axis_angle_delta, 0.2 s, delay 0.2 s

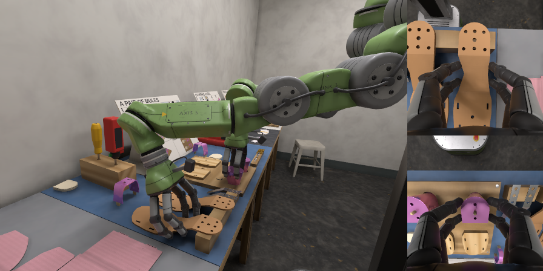R 449 128 58, 1 -1 -100, -3 100 -1, 42, tips 19 -29 146, 18 29 146, -18 32 146, -18 -33 147. L 490 398 26, -46 0 -89, -1 100 0, 47, tips 19 31 147, 18 -32 146, -18 -35 147, -18 35 147. Base. Camera 286 757 347, 39 -88 -26, -91 -42 4

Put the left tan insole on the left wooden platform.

right position: 0.0 -0.1 1.9; gripper: 5.9; thumb: 0.0 -0.9 0.0; index: 0.0 0.8 0.0; middle: 0.0 0.6 0.0; ring: 0.0 -0.5 0.0
left position: 0.0 0.0 0.0; gripper: 3.0; thumb: 0.0 -0.6 -0.2; index: 0.0 0.9 -0.2; middle: 0.0 1.0 -0.2; ring: 0.0 -1.0 -0.2
base: 0.0 0.0 0.0
